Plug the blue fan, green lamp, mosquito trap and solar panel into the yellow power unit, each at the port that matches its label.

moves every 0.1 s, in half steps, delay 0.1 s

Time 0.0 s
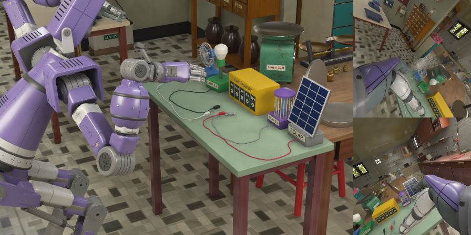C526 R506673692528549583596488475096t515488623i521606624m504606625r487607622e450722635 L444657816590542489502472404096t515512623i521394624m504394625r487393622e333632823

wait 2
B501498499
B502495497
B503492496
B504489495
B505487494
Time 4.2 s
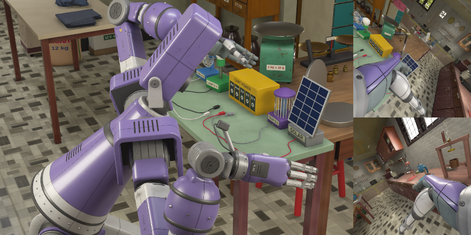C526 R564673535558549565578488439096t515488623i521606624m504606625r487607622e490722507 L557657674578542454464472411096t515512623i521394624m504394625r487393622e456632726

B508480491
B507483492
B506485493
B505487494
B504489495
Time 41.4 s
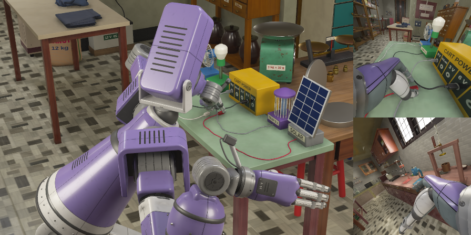C526 R566673518561549562575488436096t515488623i521606624m504606625r487607622e491722492 L541749781550578536559500419012t515472624i515435625m506456574r490460566e468676734

L493506497
L497502499
Li499499500
hold
Lt500497500i499502500
Lt500495500i500504500
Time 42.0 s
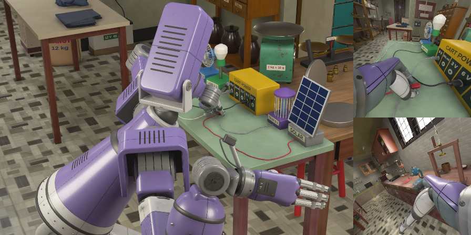C526 R566673518561549562575488436096t515488623i521606624m504606625r487607622e491722492 L541751780550578536558500419012t515472624i515434625m506456574r490460566e468677734

Li500504500
Lt500496500i501505500
Lt500496500i501505500
Lt500496500i501505500
Lt500501500i500505500
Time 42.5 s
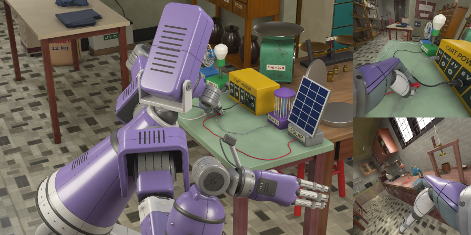C526 R566673518561549562575488436096t515488623i521606624m504606625r487607622e491722492 L541751780550578536558500419003t515466624i516440626m506456574r490460566e468677734

Lt500494498i500507498
Lt501487496i502513495m500500497r500500498
Lt502481494i503517493r500500497
L499498498m500500497r500500497
L492492491m500500497r500500497e489498497
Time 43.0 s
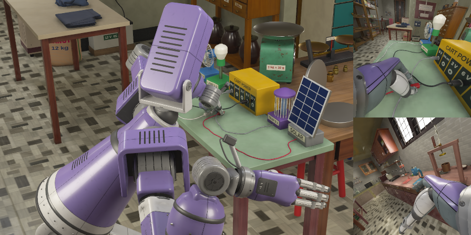C526 R566673518561549562575488436096t515488623i521606624m504606625r487607622e491722492 L541751780550578536558500419001t515466624i516443625m506456571r490460563e468677734

L487480487m500500497r500500497e478492495
L491462496499504498500m500500497r500500497
L500450514500508500500
L515458543500512500500m500500497r500499497
L526472568500514500500
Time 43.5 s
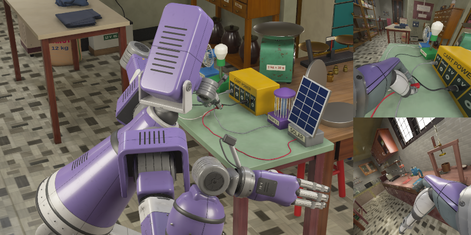C526 R566673518561549562575488436096t515488623i521606624m504606625r487607622e491722492 L539743780552578534555500416001t515465624i516443625m506456568r490460559e463673733

L532486581500514500500
L536494584500514500500m500500497r500499499
L535502570502514499500
L531506556502510499500
L522510536m500499499r500499499
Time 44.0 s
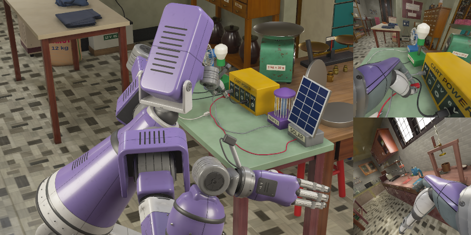C526 R566673518561549562575488436096t515488623i521606624m504606625r487607622e491722492 L548741800556578527544500410001t515465624i516443625m506456563r490458557e468676734

L516512518500502500500
L510508505
hold
L500500500
hold
hold
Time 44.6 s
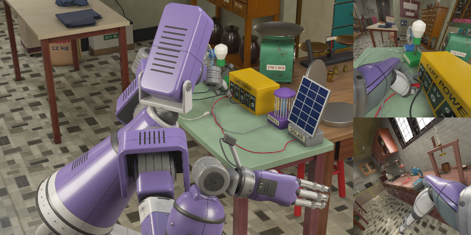C526 R566673518561549562575488436096t515488623i521606624m504606625r487607622e491722492 L551742803556578526543500410002t515465624i516443625m506455563r490457556e472680735

hold
L508500505
L514500508499502503500
L514500508
L510500505500500500500
L509498504
